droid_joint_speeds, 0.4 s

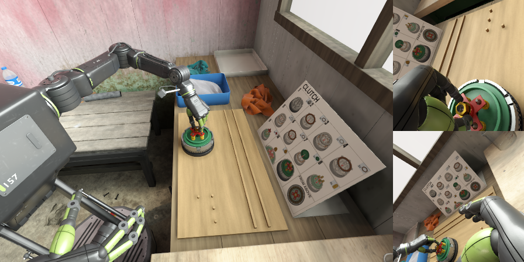R joints 38 32 -13 124 81 -68 87, 426 -47 1134, -19 97 -11, 96 16 -24, 96, tips 15 -12 123, 21 106 124, 4 106 125, -13 107 122, -28 104 102. L joints 91 90 -96 105 100 -50 -20, 430 423 917, 0 1 -100, -87 49 0, 12, tips 18 -28 124, 16 -65 125, 7 -45 63, -10 -43 56, -22 -42 51. Torso joints 383. Base. Camera 648 -151 1477, -26 68 -69, 95 32 -4

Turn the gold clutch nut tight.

[0.00, 0.00, 0.00, 0.00, 0.00, 0.00, 0.00, 0.00, 0.000, 0.000, 0.000, 0.000, 0.000, 0.000, 0.000, 0.000, 0.000, 0.000, 0.000, 0.000, 0.000, 0.000, 0.000, -0.10, 0.01, 0.08, 0.53, -1.51, -0.29, 2.54, 0.86, -0.003, 0.004, 0.000, -0.004, -0.004, 0.002, 0.000, 0.003, 0.016, 0.000, 0.003, 0.010, 0.002, 0.006, 0.007, 0.000, 0.000, 0.000, 0.000]
